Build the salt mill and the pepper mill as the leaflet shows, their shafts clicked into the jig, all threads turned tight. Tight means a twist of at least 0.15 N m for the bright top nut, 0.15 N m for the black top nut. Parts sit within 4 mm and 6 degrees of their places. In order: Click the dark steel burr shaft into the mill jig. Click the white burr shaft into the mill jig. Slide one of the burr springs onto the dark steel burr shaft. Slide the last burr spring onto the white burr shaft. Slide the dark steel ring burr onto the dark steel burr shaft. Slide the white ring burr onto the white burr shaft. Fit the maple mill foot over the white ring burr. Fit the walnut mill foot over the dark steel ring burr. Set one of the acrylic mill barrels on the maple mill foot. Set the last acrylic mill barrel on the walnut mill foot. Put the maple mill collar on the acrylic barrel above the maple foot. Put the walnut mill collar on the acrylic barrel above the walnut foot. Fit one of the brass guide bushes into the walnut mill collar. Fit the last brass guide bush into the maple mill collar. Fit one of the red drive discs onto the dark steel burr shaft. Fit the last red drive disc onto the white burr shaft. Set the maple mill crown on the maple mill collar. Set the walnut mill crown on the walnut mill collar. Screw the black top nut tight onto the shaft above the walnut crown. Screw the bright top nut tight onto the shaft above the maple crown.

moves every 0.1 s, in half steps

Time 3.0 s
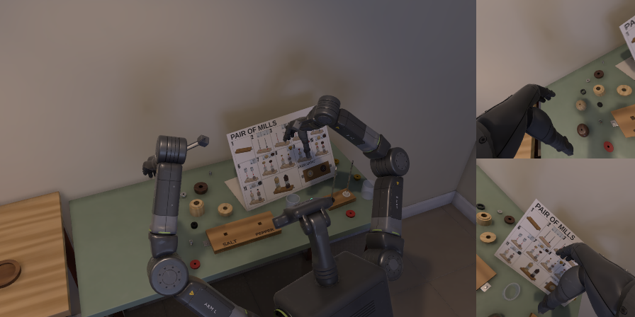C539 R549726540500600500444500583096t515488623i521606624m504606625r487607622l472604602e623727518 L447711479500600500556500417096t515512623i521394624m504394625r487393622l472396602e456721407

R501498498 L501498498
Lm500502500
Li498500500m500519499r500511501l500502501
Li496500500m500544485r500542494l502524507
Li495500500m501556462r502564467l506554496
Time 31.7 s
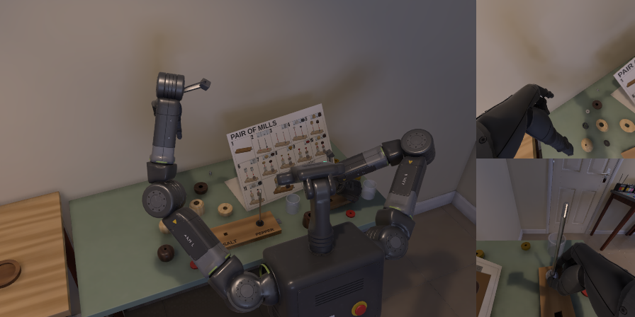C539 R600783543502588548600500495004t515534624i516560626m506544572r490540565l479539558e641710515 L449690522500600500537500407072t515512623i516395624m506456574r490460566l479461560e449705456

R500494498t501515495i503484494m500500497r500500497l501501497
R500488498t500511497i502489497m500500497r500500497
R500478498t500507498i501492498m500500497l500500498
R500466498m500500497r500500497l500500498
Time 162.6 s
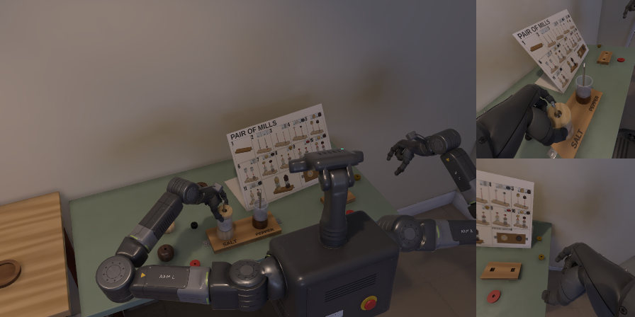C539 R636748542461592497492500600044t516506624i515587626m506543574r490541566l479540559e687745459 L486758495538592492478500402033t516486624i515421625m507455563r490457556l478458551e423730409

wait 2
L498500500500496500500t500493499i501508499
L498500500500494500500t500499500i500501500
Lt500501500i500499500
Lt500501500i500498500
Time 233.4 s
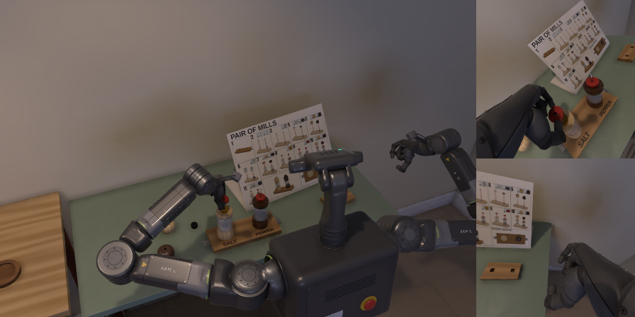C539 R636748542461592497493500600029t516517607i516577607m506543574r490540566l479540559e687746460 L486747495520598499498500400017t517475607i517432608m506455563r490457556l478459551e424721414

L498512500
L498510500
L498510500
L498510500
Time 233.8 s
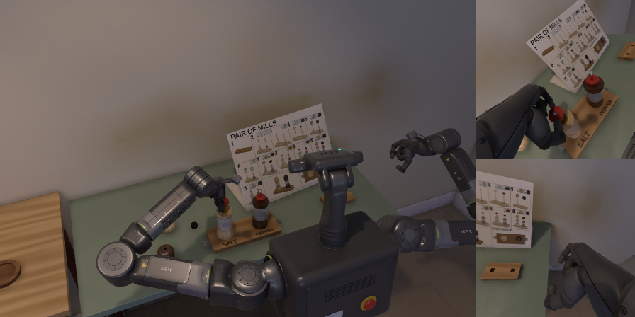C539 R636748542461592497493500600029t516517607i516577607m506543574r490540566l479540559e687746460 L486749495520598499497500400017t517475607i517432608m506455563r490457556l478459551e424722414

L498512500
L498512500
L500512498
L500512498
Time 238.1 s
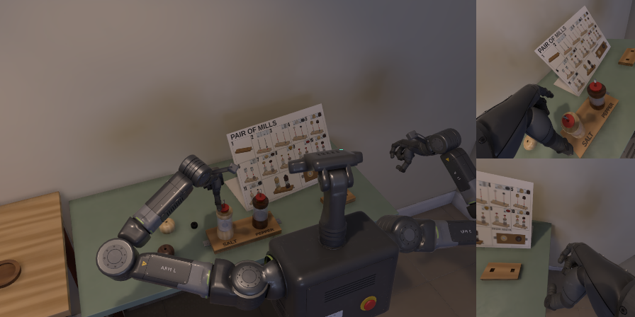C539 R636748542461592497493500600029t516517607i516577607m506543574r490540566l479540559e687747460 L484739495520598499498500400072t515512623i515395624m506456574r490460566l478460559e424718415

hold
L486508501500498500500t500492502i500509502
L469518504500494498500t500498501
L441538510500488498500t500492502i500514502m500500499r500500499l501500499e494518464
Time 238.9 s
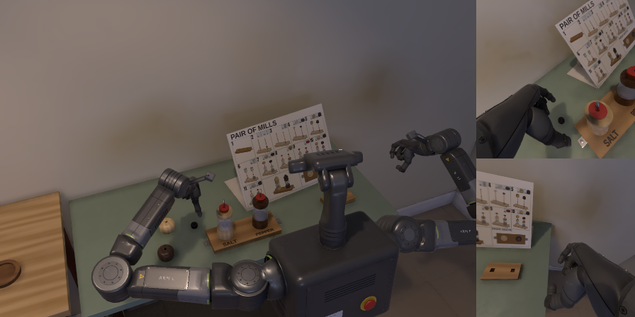C539 R636748542461592497493500600029t516517607i516577607m506543574r490540566l479540559e687746460 L463753499523597503513500401051t515499625i515410626m506456573r490460565l479461559e423724404

L395570517501478496500t500501499i500496499m500500501r500500501l500500501
L393570517501478496500l500500501
L397568518503478496500
L397566516503478496500i500499500
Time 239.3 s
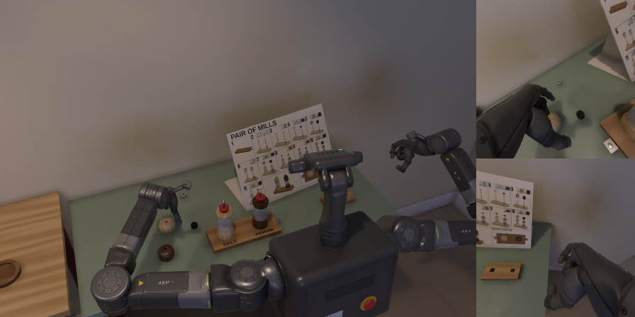C539 R636748542461592497493500600029t516517607i516577607m506543574r490540566l479540559e687746460 L443766503525596507527500404057t515502624i515404625m506456575r490460566l479461560e423728399

L406562515502478498500
L427548511500484498500
L452532507500488500500
L477514504
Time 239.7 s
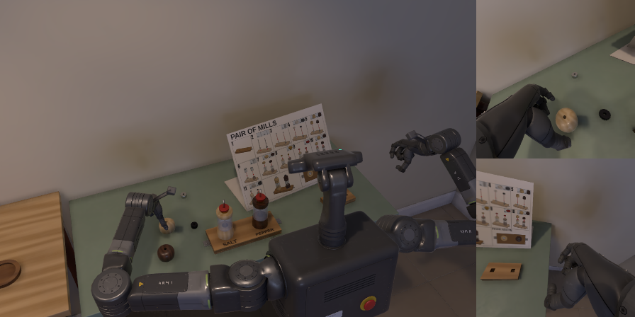C539 R636748542461592497493500600029t516517607i516577607m506543574r490540566l479540559e687746460 L430775505526596509537499407057t515502624i515404625m506456575r490460566l479461560e423730399

L492504501
hold
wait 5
L502498500
hold
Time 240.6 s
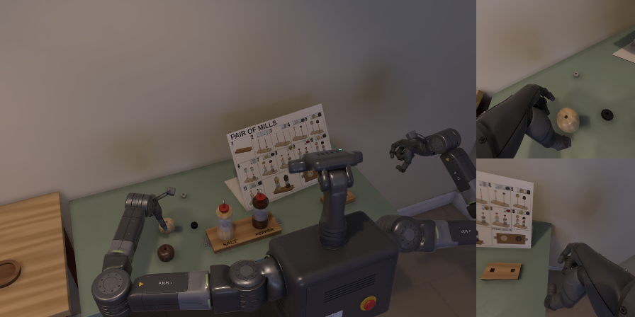C539 R636748542461592497493500600029t516517607i516577607m506543574r490540566l479540559e687746460 L430775505525596510537500407057t515502624i515404625m506456575r490460566l479461560e423731399

hold
hold
L504512501t500496500i500504500
L508526503t500494500i500506500
L511544504500500498500t500494500i500506500
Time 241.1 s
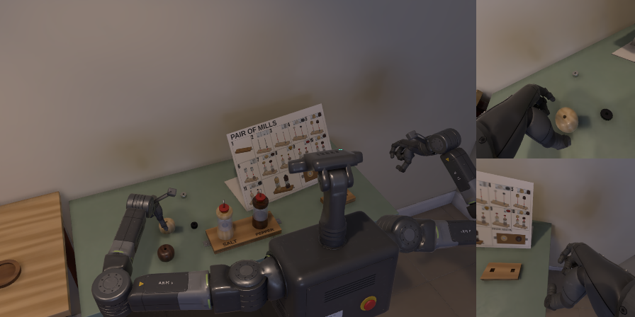C539 R636748542461592497493500600029t516517607i516577607m506543574r490540566l479540559e687746460 L431777505525596510537500407052t515499624i515407625m506456575r490460566l479461560e423731399

L513548504t500494500i500506500
L512544502t500494500i500506500
L508530501t500494500i500506500
L504514501t500495500i500506500
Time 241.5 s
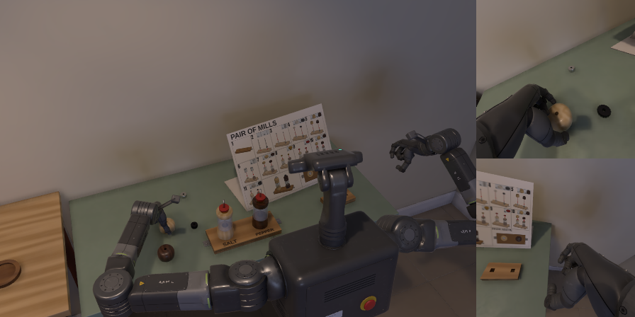C539 R636748542461592497493500600029t516517607i516577607m506543574r490540566l479540559e687746460 L433785506526596510537500407042t515492624i515415625m506456575r490460566l479461560e423733400

Lt500495500i500506500
L500500500t500496500i500506500
Lt500496500i500505500
Lt500499500i500502500
Lt500494500i500506500m500500498r500500498l500500499
Lt500489499i501511499m500500497r500500497l501500497
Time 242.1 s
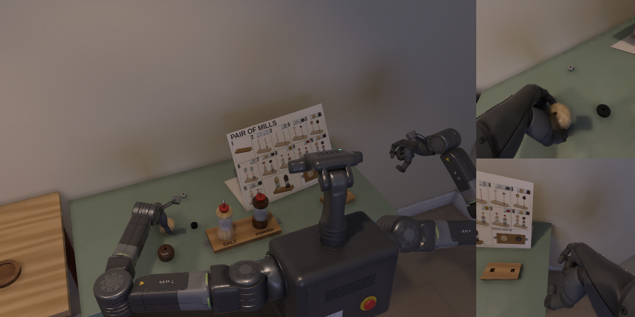C539 R636748542461592497493500600029t516517607i516577607m506543574r490540566l479540559e687746460 L433786506526596510537500407035t515488624i515420625m506456574r490459566l479461560e423733400

Lt500487499i501513499
Lt501486498i501514498m500500497r500500497
Lm500500497r500500497l501500497
Lm500500497
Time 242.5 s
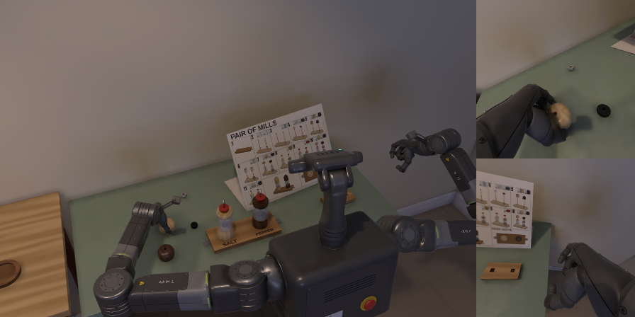C539 R636748542461592497493500600029t516517607i516577607m506543574r490540566l479540559e687746460 L433786506526596510537500407033t515487624i515422625m506456570r490460562l479461556e423733400

L500494500t501486499m500500497r500500497
L500486500m501500497r500500497l500500498e500492502
L502468498e500488500
L509448498m500500497r499499497l500499498e499480494
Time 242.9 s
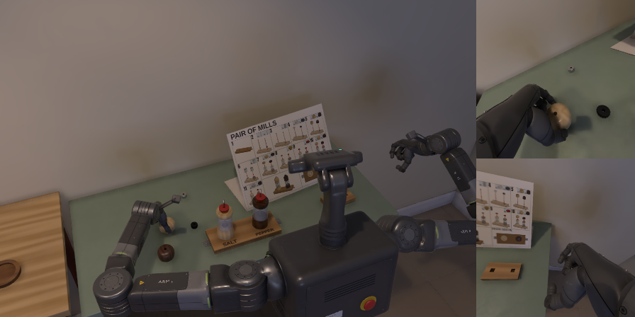C539 R636748542461592497493500600029t516517607i516577607m506543574r490540566l479540559e687746460 L433784506526596510537500407033t515487624i515422625m507456567r491460559l479461553e423732400

L523428496500502500500e499482494
L542412493500506500500m500500497l500499499
L557402490500508500500
L568398486500508500500m500499498r500499499l500499499
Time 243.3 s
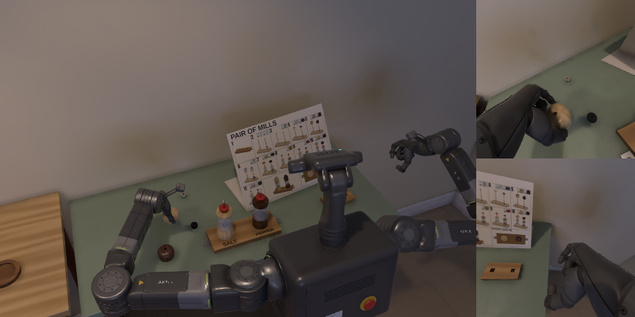C539 R636748542461592497493500600029t516517607i516577607m506543574r490540566l479540559e687747460 L440769505526596509534500406033t515487624i515422625m507456564r490459557l479460552e423729399

L572400483500508500500
L579402482500508500500
L581408482500508500500r500499499
L585412481500510500500e501470527
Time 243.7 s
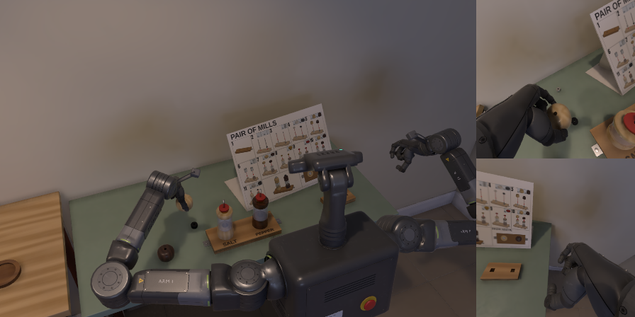C539 R636748542461592497493500600029t516517607i516577607m506543574r490540566l479540559e687746460 L455750501526596509530500405034t515487624i515422625m506455562r490458556l478459551e423725402

L589420480498510498500e502464531
L597426479498512498500
L599442480498512500500
L599458481500512500500
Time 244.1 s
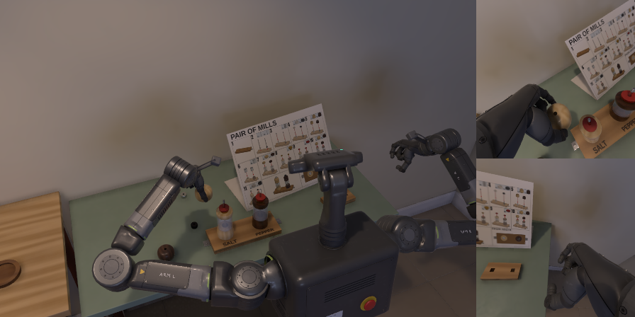C539 R636748542461592497493500600029t516517607i516577607m506543574r490540566l479540559e687747460 L473737498527596506523500403034t515487624i515422625m506455562r490458556l478459551e424718409

L586480485500510500500
L563502491500508498500
L533516496
L511520498
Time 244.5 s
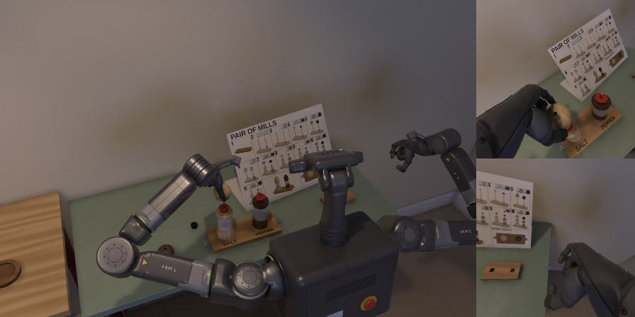C539 R637748542461592497493500600029t516517607i516577607m506543574r490540566l479540559e687747460 L486736496527596505518500402034t515487624i515422625m506455562r490458556l478459551e425716415

L500512498
L496506497
L498502500
hold
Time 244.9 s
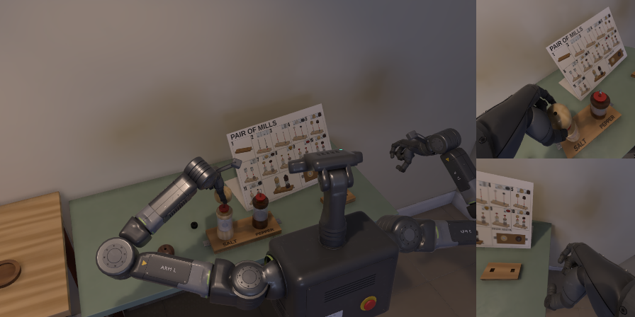C539 R636748542461592497493500600029t516517607i516577607m506543574r490540566l479540559e687747460 L486737495528596505518500402034t515487624i515422625m506455562r490458556l478459551e425717415

hold
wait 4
L496500497
hold
hold
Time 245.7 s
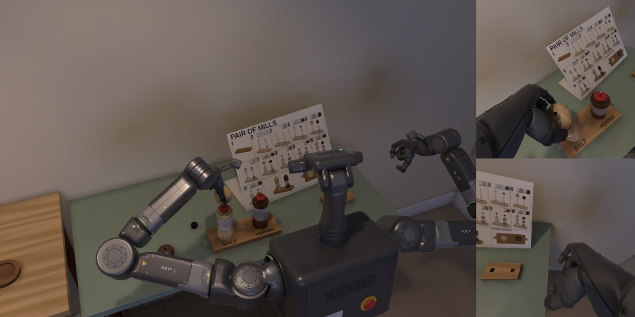C539 R636748542461592497493500600029t516517607i516577607m506543574r490540566l479540559e687747460 L486738495528596505518500402034t515487624i515422625m506455562r490458556l478459551e425717414

hold
L500500500
L500504500
L500512498
L500516498
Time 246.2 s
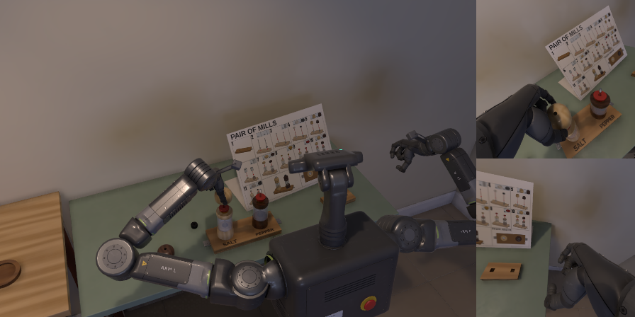C539 R636748542461592497493500600029t516517607i516577607m506543574r490540566l479540559e687747460 L486739495528596505518500402034t515487624i515422625m506455562r490458556l478459551e425717414

L498516498
L498510500
L498506500
hold
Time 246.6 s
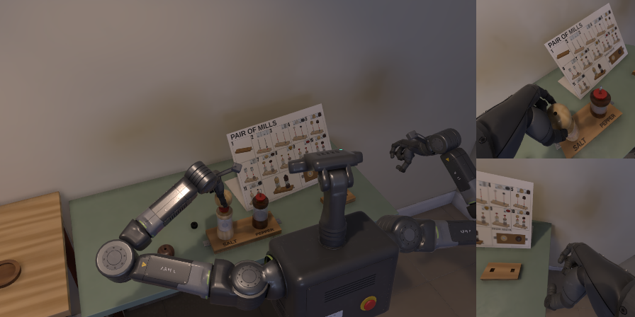C539 R636748542461592497493500600029t516517607i516577607m506543574r490540566l479540559e687747460 L486741495528596505518500402034t515487624i515422625m506455562r490458556l478459551e424719414

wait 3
L498500498
L498504498
L498508500
L498510500
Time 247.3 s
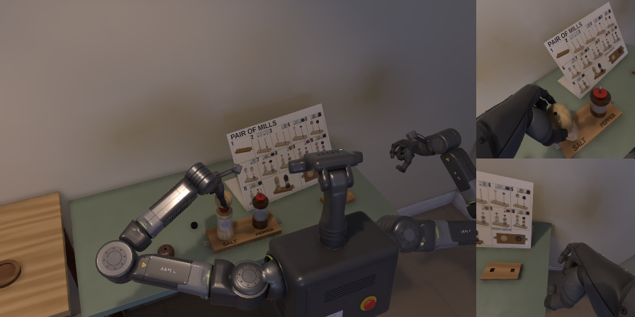C539 R636748542461592497493500600029t516517607i516577607m506543574r490540566l479540559e687747460 L486742495528596505518500402034t515487624i515422625m506455562r490458556l478459551e424719414

L498512500
L498512498
L498512500
L498510500
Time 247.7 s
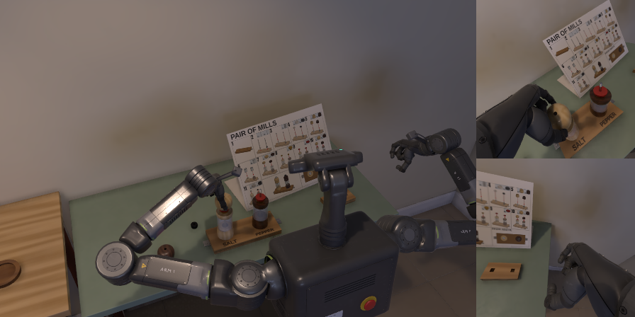C539 R636748542461592497493500600029t516517607i516577607m506543574r490540566l479540559e687747460 L486745495528596505518500402034t515487624i515422625m506455562r490458556l478459551e424720413

L498512500
L498512498
L498512498
L498510500
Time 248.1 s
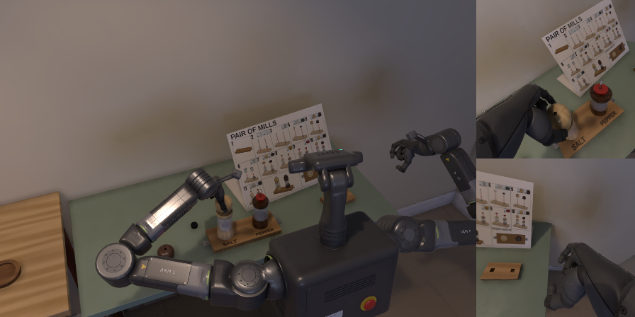C539 R636748542461592497493500600029t516517607i516577607m506543574r490540566l479540559e687747460 L486747495528596505518500402034t515487624i515422625m506455562r490458556l478459551e424721413

L498512500
L498512500
L500512500
L500510500
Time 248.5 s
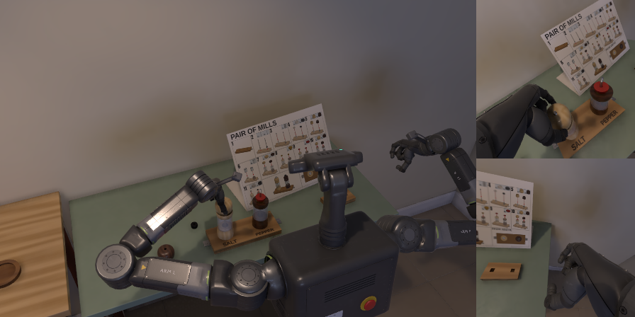C539 R636748542461592497493500600029t516517607i516577607m506543574r490540566l479540559e687747460 L486750495528596505518500402034t515487624i515422625m506455562r490458556l478459551e424722412

L498508500
L498506500
hold
hold
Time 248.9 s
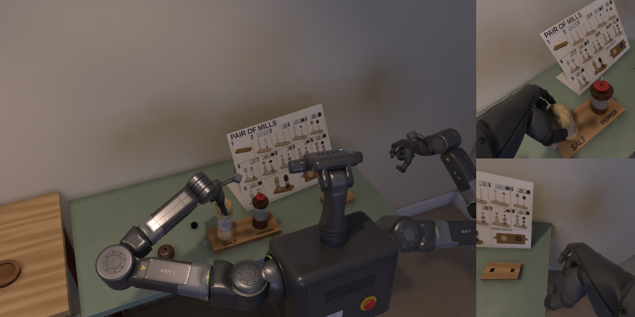C539 R636748542461592497493500600029t516517607i516577607m506543574r490540566l479540559e687747460 L486751495528596505518500402034t515487624i515422625m506455562r490458556l478459551e424723412

L498500498
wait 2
L498498500500498500500t500493499i501507499
L498498500500494500500t500501500i500501500e502492502
Li500499500e502488500
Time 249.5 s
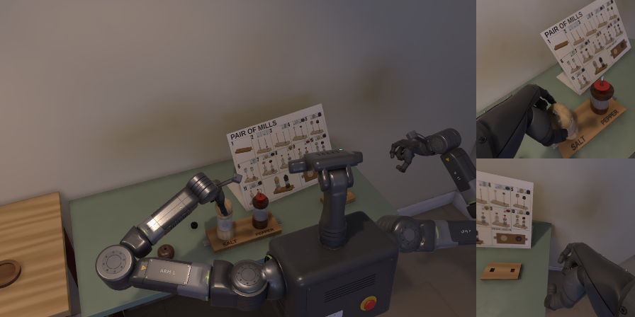C539 R636748542461592497493500600029t516517607i516577607m506543574r490540566l479540559e687747460 L486751495528596505519500402035t515488624i515421625m506455562r490458556l478459551e424722412

Lt500501500i500498500
L496492497t500501500i500498500
L494482497t500502500i500497500
L486464497500502500500t500508500i500492500m500501504r500500503l500500502
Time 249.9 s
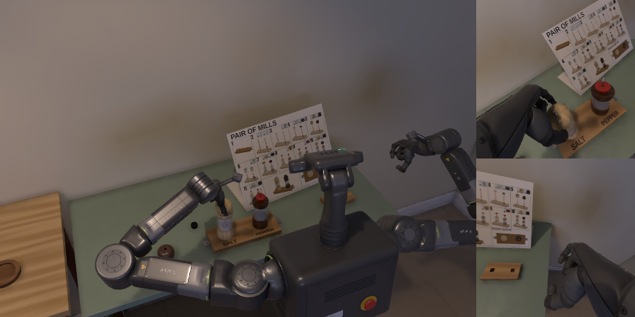C539 R636748542461592497493500600029t516517607i516577607m506543574r490540566l479540559e687746460 L486750495527596505520500402038t515490624i515419625m506455562r490458556l478459551e424721412

L478452496t500512500i500487500m500501506r500501504l500501503
L461454489500498500500t500511500i500488500m500499507r500503504l500502506
L443468477500494500500m500500506r500501505
L421494467500486500500m500500505l500500503
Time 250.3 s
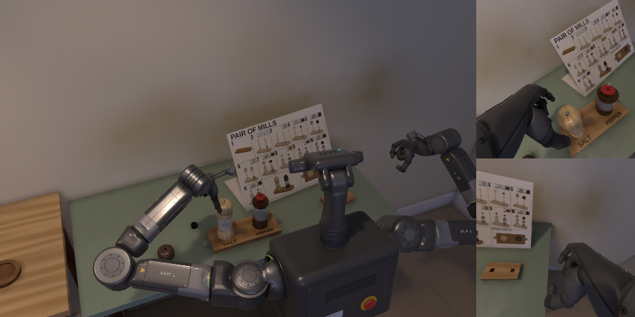C539 R637748542461592497493500600029t516517607i516577607m506543574r490540566l479540559e687746460 L479742493527596506521500402057t515502624i515405625m506455570r490460561l478461556e424720407

L408520459500480500500m500501504r500500504l501500502
L404546458500478500500r500500502
L408562459500478500500r500500502
L411572461500480500500m500500501r500500502l500500501
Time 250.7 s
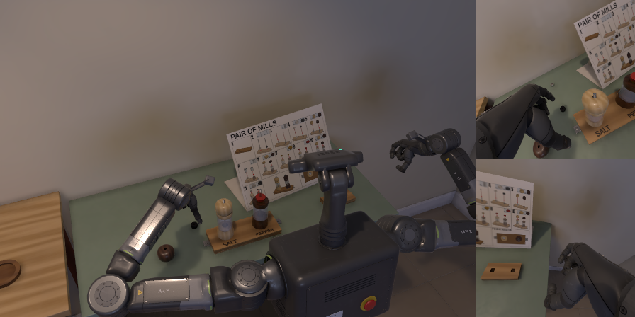C539 R636748542461592497493500600029t516517607i516577607m506543574r490540566l479540559e687746460 L462749486526596510534500406057t515503624i515405625m506456574r490460565l479461558e424725390

L415576464500480500500l500500501
L415578464500482502500
L419578465500482502500
L419574467500482500500
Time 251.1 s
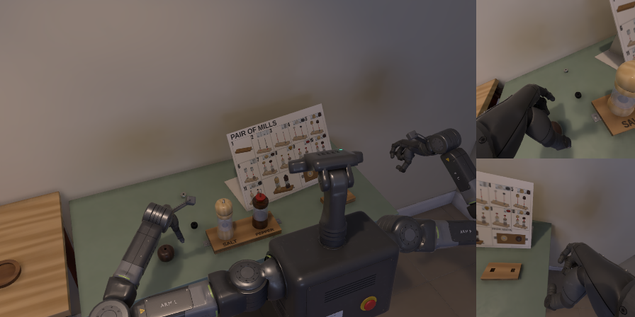C539 R636748542461592497493500600029t516517607i516577607m506543574r490540566l479540559e687746460 L446764479525596512545500411057t515503624i515405625m506456574r490460566l479461559e428727374

L425568468500482500500
L442552475500486500500
L460534483500490502500e507506483
L479514494
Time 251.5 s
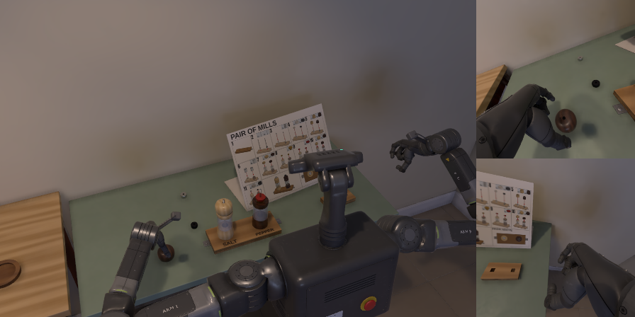C539 R636748542461592497493500600029t516517607i516577607m506543574r490540566l479540559e687746460 L434774474524596515554500416057t515503624i515405625m506456574r490460566l479461559e431727367

L492504499
hold
L500500500
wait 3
L500500502
hold
L501500504
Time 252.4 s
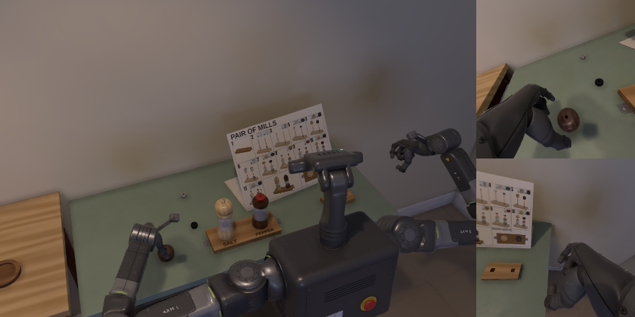C539 R636748542461592497493500600029t516517607i516577607m506543574r490540566l479540559e687746460 L433775474523596515554500416057t515503624i515405625m506456574r490460566l479461559e431728367

hold
L500500502
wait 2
L504512503t500495500i500505500
L507528505
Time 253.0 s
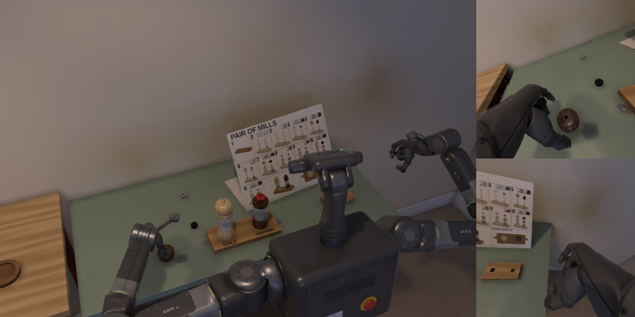C539 R636748542461592497493500600029t516517607i516577607m506543574r490540566l479540559e687746460 L434776474523596515554500416056t515502624i515406625m506456574r490460566l479461559e431728367

L511544506t500495500i500505500
L511548508t500496500i500505500
L511542506t500495500i500505500
L507530505i500505500
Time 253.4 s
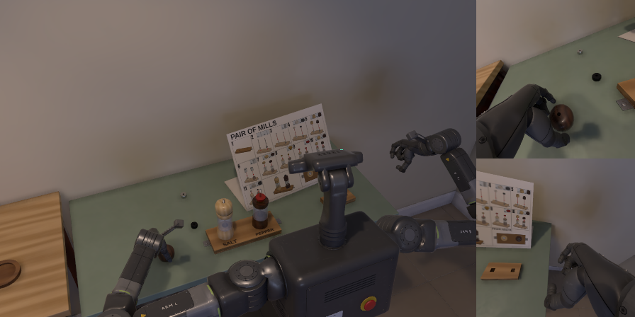C539 R636748542461592497493500600029t516517607i516577607m506543574r490540566l479540559e687746460 L436784475523596515554500416046t515496624i515413625m506456574r490460566l479461559e430728369

L504516503t500496500i500505500
Lt500496500i500505500
Lt500496500i500505500
Lt500496500i500505500
